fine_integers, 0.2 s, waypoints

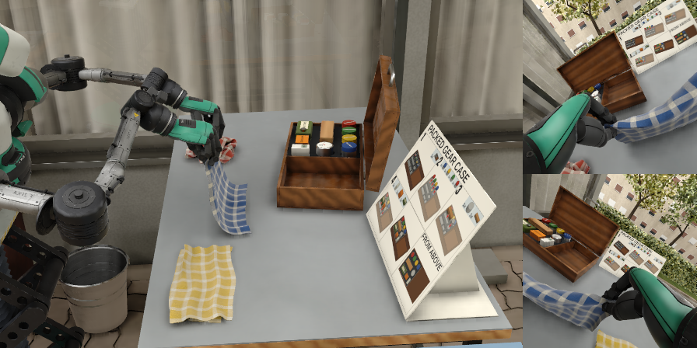R 555 50 1029, 26 14 -96, 97 -2 26, 0, tips 14 37 126, 23 48 125, 7 48 125, -10 43 56, -22 42 51. L 560 273 980, 25 -13 -96, -97 -5 -25, 0, tips 14 -39 125, 25 -48 125, 6 -49 125, -10 -43 56, -22 -42 51. Base. Camera 621 -1340 1702, 4 89 -46, 100 -6 -3
55476,4968,102931,21392,21397,4387,0,1373,3705,12556,2307,4802,12494,686,4753,12541,-991,4267,5609,-2182,4160,5099,56003,27266,98045,-21813,21077,-4243,0,1363,-3891,12464,2492,-4825,12505,629,-4862,12538,-1016,-4324,5582,-2176,-4154,5112,0,0,0

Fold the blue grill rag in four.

54583,4903,102091,21396,21389,4383,0,1654,5686,11874,2072,3991,12232,570,4047,12193,-1002,4288,5593,-2147,4161,5091,55079,27297,97203,-21819,21073,-4242,57,1690,-5554,11853,2154,-4041,12175,547,-4178,12178,-1030,-4355,5560,-2134,-4152,5111,6,-3,0
